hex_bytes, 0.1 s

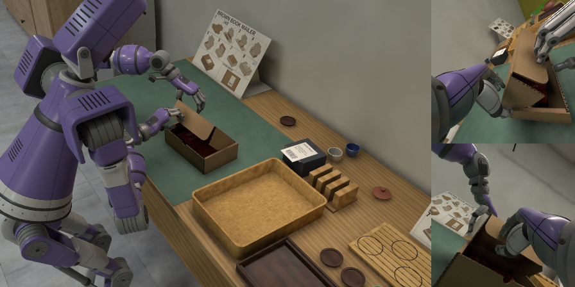R -113 951 1381, 64 54 54, 42 -84 34, 26, tips 15 26 124, 21 68 125, 4 67 125, -12 68 121. L -61 970 1496, 16 98 -7, -91 17 36, 51, tips 15 -14 124, 20 -80 125, 4 -80 125, -13 -80 122. Base. Camera 1894, 2 60 80, 100 -4 0

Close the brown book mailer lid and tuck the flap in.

7FB7EF8168157FB7F9BD280080080080080080080080080080080080080680480380080080079A800800800800800800800800800800800800800800800
